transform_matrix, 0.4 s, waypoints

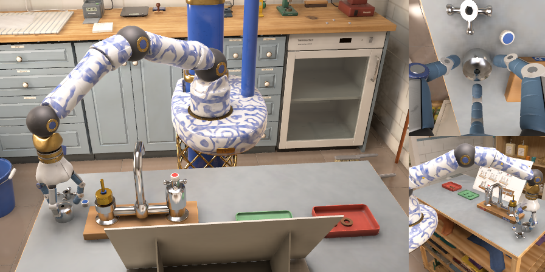R 497 -429 882, 1 0 -100, 51 86 0, 58, tips 0 -37 146, 32 18 146, -32 19 146. Base. Camera 1412 -102 1616, -86 5 -51, 6 100 -1
matrix: -0.862 0.506 0.006 0.497 0.506 0.862 0.002 -0.429 -0.004 0.005 -1.000 0.882; gripper: 0.058; thumb: 0.000 -0.037 0.146; index: 0.032 0.018 0.146; middle: -0.032 0.019 0.146
base: 0.000 0.000 0.000

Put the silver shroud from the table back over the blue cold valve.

matrix: -0.862 0.506 0.006 0.497 0.506 0.862 0.001 -0.429 -0.005 0.004 -1.000 0.870; gripper: 0.046; thumb: 0.000 -0.029 0.145; index: 0.021 0.012 0.144; middle: -0.023 0.014 0.144
